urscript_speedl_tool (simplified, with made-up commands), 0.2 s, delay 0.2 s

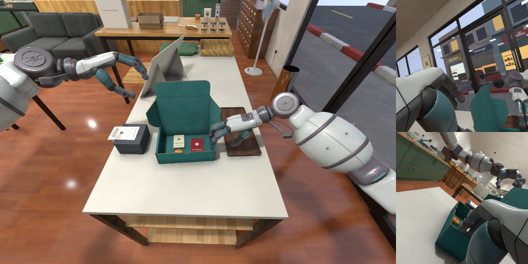R 110 497 410, -36 93 5, -93 -36 -8, 70, tips 21 13 154, 30 104 154, 5 104 154. L -214 286 493, 68 73 7, -58 60 -55, 58, tips 21 -19 153, 30 -98 155, 5 -98 155. Base. Head 0 47. Camera 1373, 0 73 68, 100 0 0

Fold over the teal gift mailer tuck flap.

right: speedl(in_tool([0.000, 0.000, 0.000, 0.00, 0.00, 0.00]), a=5)
right: rq_move(107)
right: set_thumb([0.000, 0.000, 0.000])
right: set_index([0.000, 0.000, 0.000])
right: set_middle([0.000, 0.000, 0.000])
left: speedl(in_tool([0.055, -0.089, 0.139, 0.01, -0.07, 0.01]), a=5)
left: rq_move(127)
left: set_thumb([-0.001, -0.002, 0.000])
left: set_index([0.000, 0.001, 0.004])
left: set_middle([-0.004, -0.001, 0.000])
set_base([0.000, 0.000, 0.00])
set_head([0.00, 0.00])
